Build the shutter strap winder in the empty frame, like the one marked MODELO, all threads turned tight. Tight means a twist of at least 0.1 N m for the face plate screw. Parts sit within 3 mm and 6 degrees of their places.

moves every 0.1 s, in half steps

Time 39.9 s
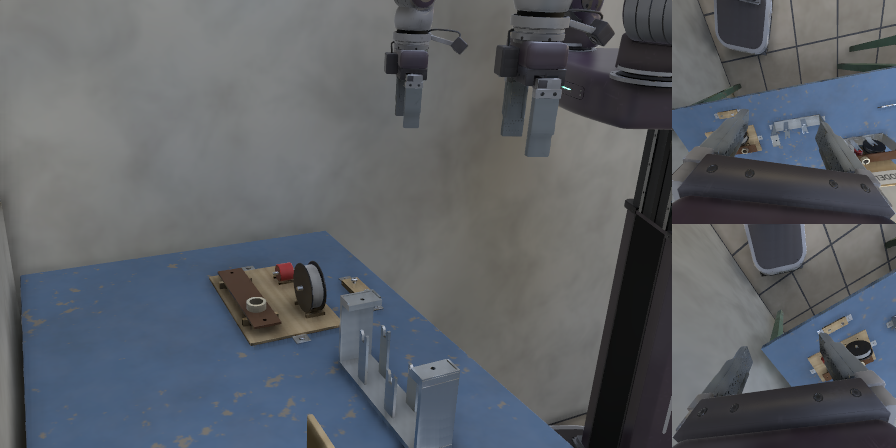C521 R535565561500600500504500400094e573452581 L562550462501600501505501400094e598439490

R503498503 L503498503
B500502496
B500507487
B500514474
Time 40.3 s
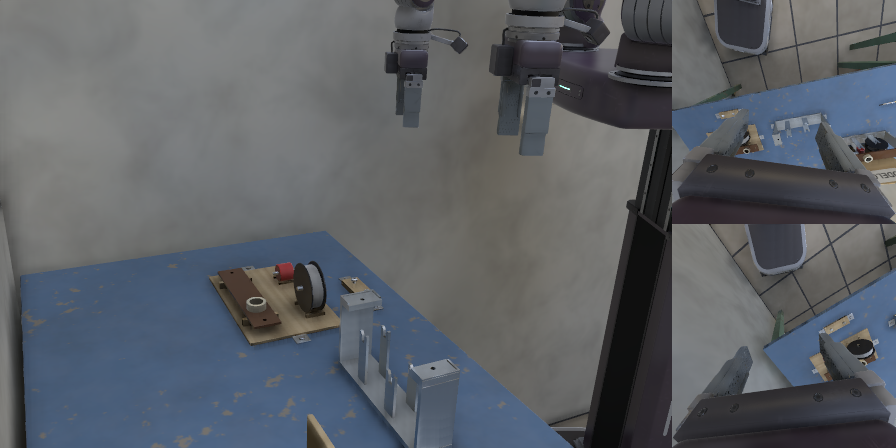C521 R535565562500600500502500400094e573452581 L560550463501600501502501400094e596439489

B500520462
B500526450
B500531440
B500535432
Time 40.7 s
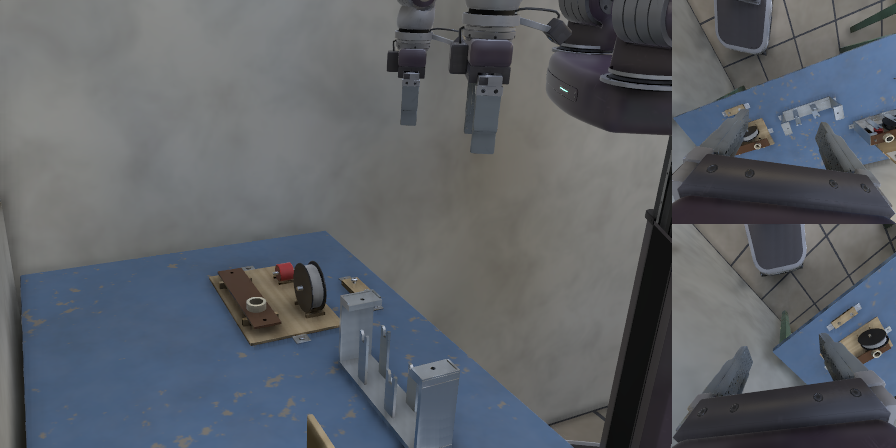C521 R536565566500600500488500401094e577452579 L548550464501600501489501401094e587440486

B501538427
B501540424
B501540425
B501539425
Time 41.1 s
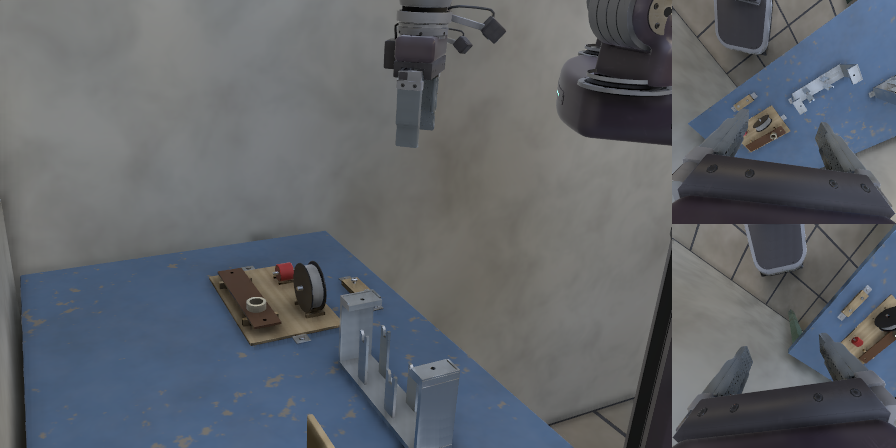C521 R539565571500600500466500406094e582452576 L528550469501600501467501406094e571440482

B501536430
B501534436
B500529445
B500523456
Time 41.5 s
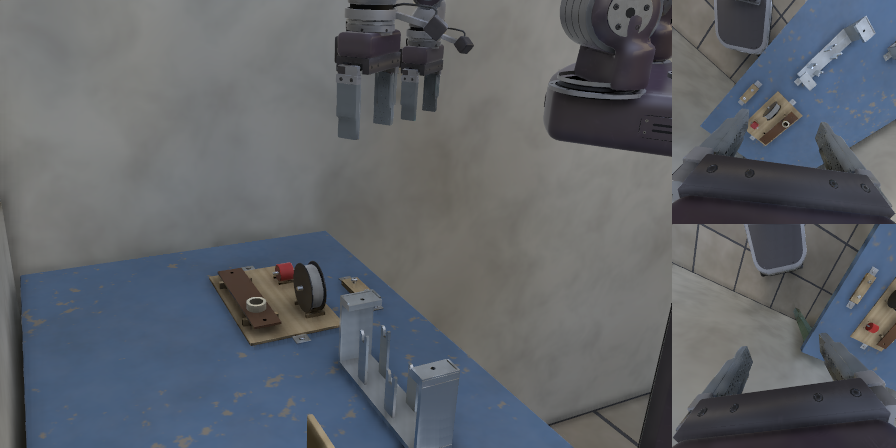C521 R543565576501600500447501415094e586452572 L511550478501600501448501414094e557439482

B500517466
B500510479
hold
hold
